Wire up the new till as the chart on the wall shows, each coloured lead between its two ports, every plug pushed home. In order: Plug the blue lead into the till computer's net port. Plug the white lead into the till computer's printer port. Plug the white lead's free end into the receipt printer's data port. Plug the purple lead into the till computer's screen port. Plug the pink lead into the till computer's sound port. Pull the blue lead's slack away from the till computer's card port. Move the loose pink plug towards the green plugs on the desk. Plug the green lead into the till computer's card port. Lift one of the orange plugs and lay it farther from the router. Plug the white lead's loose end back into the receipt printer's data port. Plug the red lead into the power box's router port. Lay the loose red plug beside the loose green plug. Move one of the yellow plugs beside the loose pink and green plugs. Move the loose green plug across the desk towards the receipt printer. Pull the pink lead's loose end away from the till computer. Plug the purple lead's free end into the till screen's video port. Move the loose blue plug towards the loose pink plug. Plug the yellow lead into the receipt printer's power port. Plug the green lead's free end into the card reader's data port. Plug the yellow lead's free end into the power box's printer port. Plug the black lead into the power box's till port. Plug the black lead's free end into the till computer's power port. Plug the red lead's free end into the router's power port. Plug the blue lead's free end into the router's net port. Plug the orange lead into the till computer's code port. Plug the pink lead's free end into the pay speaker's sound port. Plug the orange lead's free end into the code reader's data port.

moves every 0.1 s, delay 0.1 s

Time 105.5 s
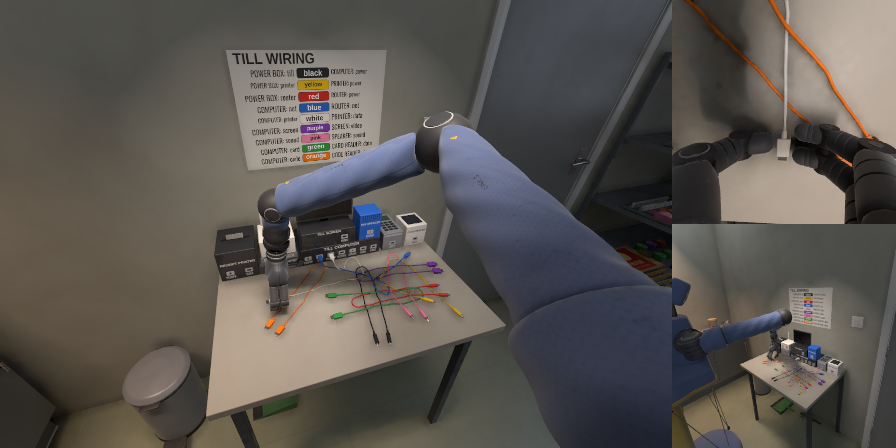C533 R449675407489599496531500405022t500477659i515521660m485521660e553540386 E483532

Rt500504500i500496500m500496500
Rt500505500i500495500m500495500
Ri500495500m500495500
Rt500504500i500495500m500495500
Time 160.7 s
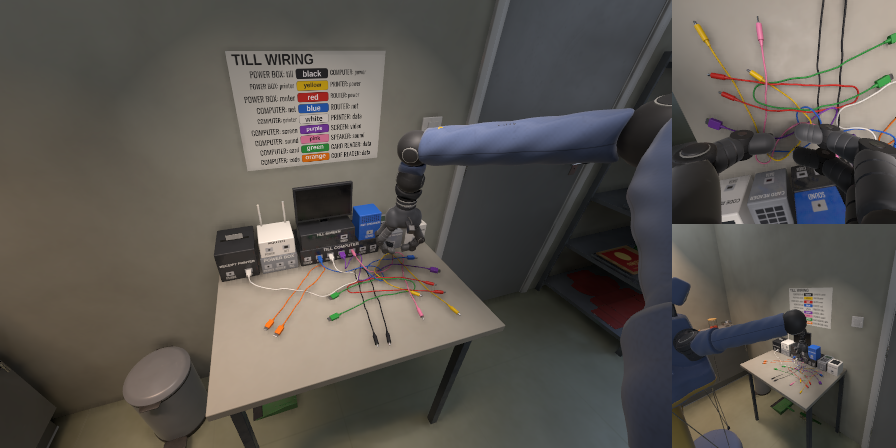C533 R552640428498600507401499487019t500479658i515520660m485521659e635527355 E483532

R503492492500488500500t500500501i500499500m500499500
R501496496t500504499i500496499m500497499
Rt500500501i500499500m500499500
Rt500499501i500501501m500501501
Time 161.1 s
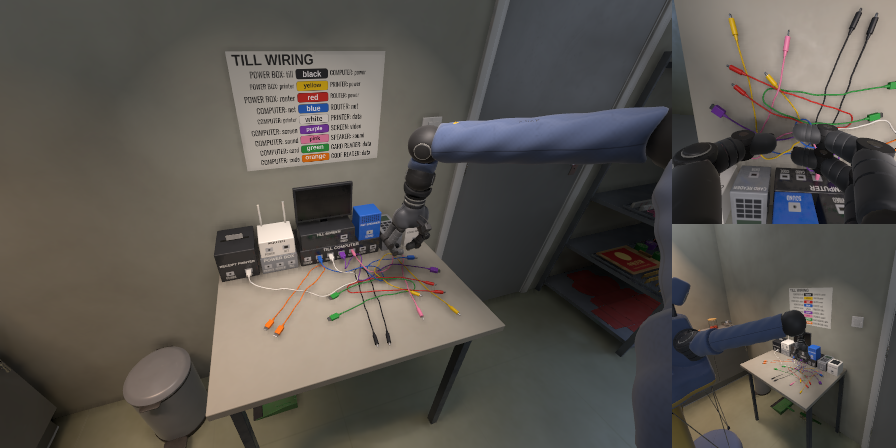C533 R554638425497600507404499471015t500481657i515518659m485518659e637527352 E483532

Rm500501501
hold
hold
R500499497500495500500
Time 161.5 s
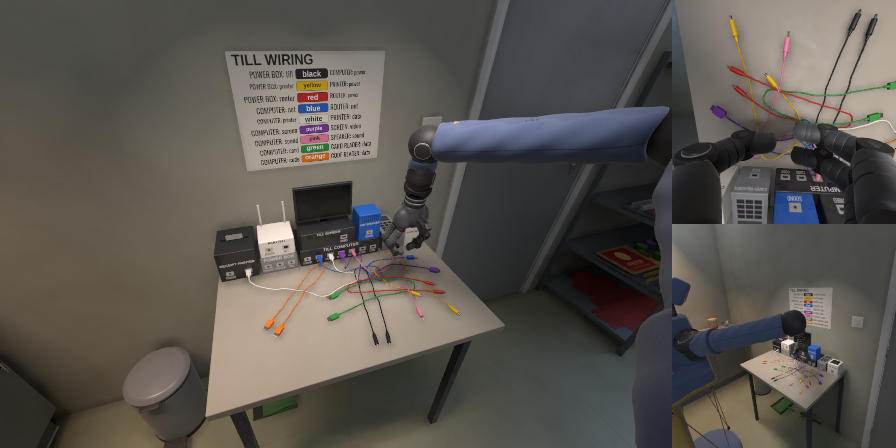C533 R554638425497600507404499472017t500479659i515519660m485519660e637527353 E483532

R501500495500489500500
R502502492501480500500
R503504489502471501500i500499500e511501491
R505505486502463501500
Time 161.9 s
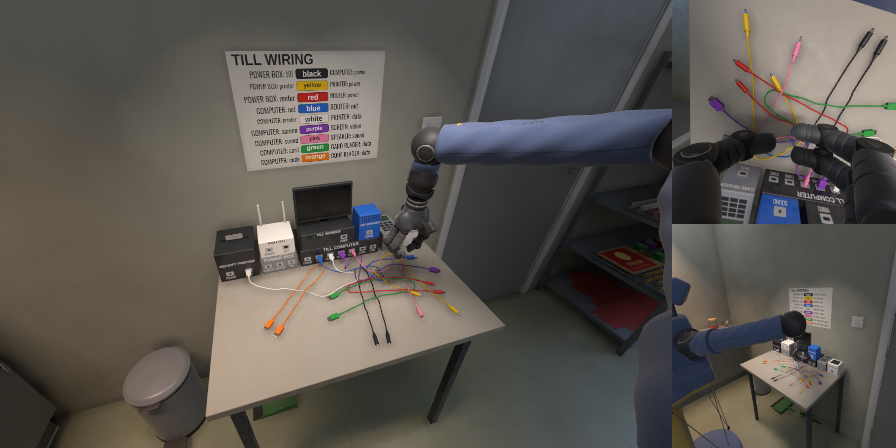C533 R555639423495600507416500446017t500479659i515519660m485519660e640527350 E483532

R506505483501457501500
R506506484501454502500t500501500
R505506485501453503500e513505489
R505505486501454503500e510502491
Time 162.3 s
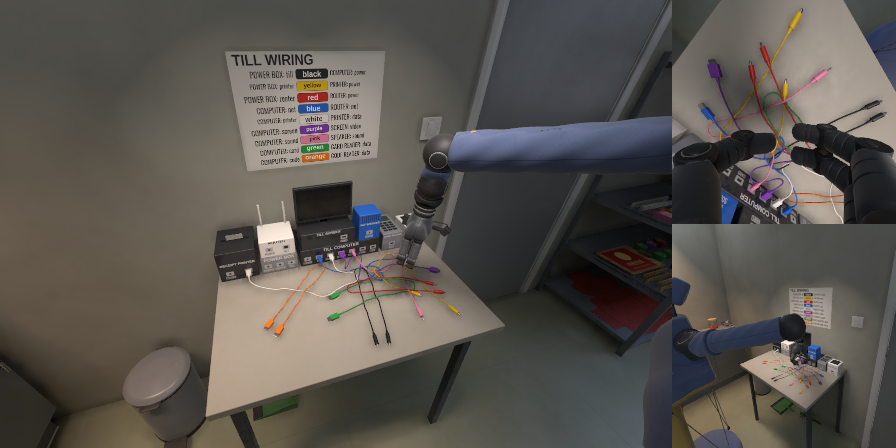C533 R557642416489599504465500406016t500480659i515518660m485519660e646529345 E483532

R504504487501454503500e505501495
R505504487500454502500e501500499
R504504487499454502500e498499502
R504504487499454502500e495498504
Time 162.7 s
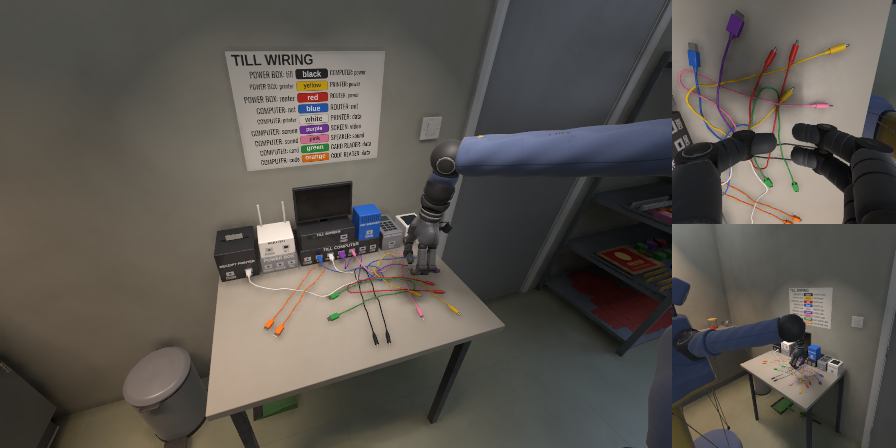C533 R559645411486599495532500405016t500480659i515518660m485519660e647529344 E483532

R504505487499454502500e491496507
R504505487499454502500e489493508
R503504487498455502500e486490510
R504506485498455502500e484490511
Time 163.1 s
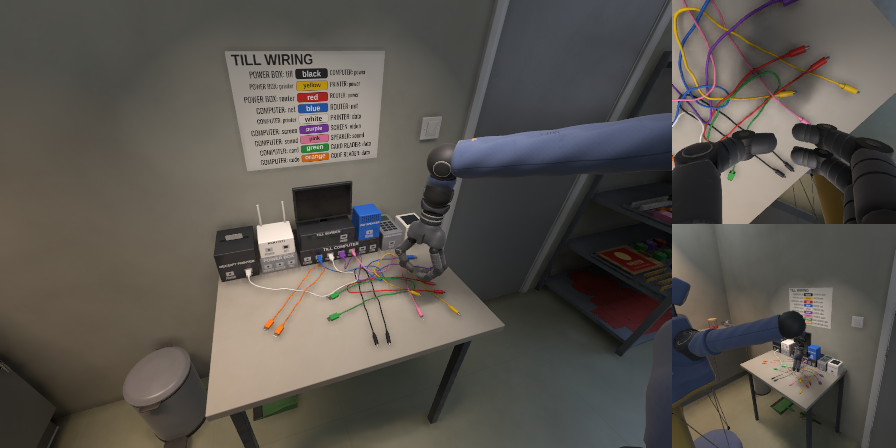C533 R561648406490598485584500446016t500480659i515518660m485519660e643525347 E483532

R505507483498457501500e486492510
R506507481498463500500e490494507
R506507480498470500500
R504506484499479500500
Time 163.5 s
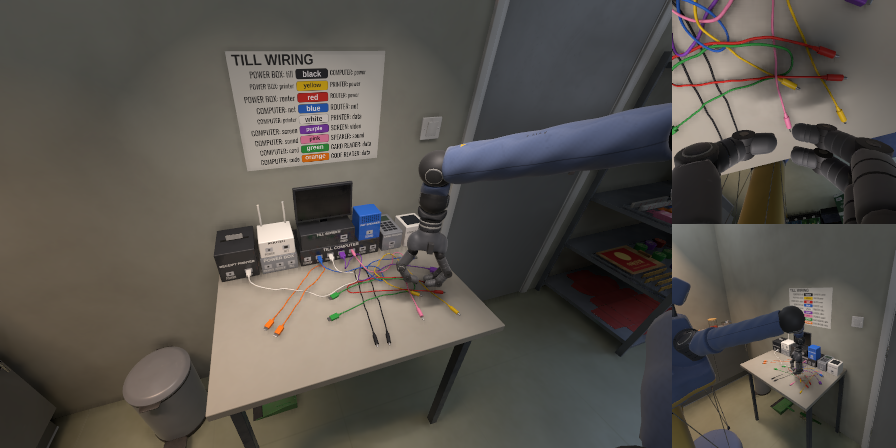C533 R564651398499598480600501498016t500480659i515518660m485519660e639522349 E483532

R503504489500489500500
R501501494500496500500
hold
hold
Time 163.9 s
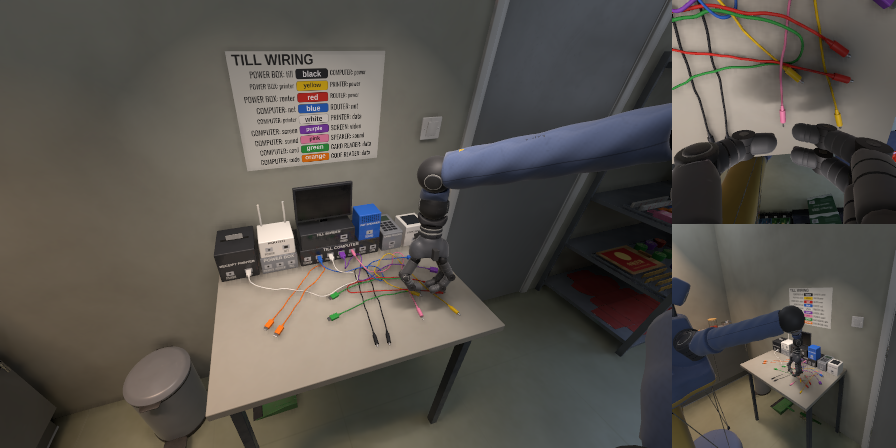C533 R565653396501598479600501508016t500480659i515518660m485519660e639522349 E483532

R499498499
hold
hold
R499505498501498500500e502511502
R498513498502497500500e504519503
